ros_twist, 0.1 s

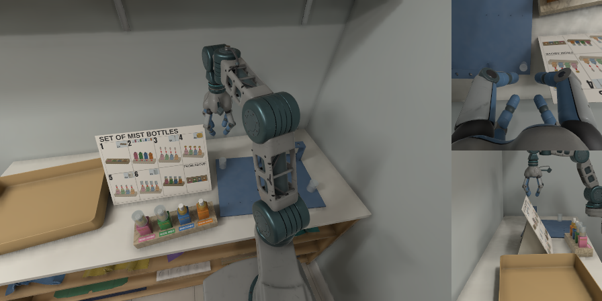R 606 72 270, -1 0 -100, 75 67 -1, 50, tips 0 -34 157, 34 0 157, 0 35 157, -34 0 157. Base. Camera 20 150 716, 71 -13 -70, -18 -98 0

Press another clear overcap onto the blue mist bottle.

twist: {linear: {x: 0.039, y: -0.038, z: -0.228}, angular: {x: 0.00, y: 0.00, z: 0.00}}
gripper: {position: 0.050}
thumb: {thumb_x: 0.000, thumb_y: 0.000, thumb_z: 0.000}
index: {index_x: 0.000, index_y: 0.000, index_z: 0.000}
middle: {middle_x: 0.000, middle_y: 0.000, middle_z: 0.000}
ring: {ring_x: 0.000, ring_y: 0.000, ring_z: 0.000}
cmd_vel: {linear: {x: 0.000, y: 0.000}, angular: {z: 0.00}}
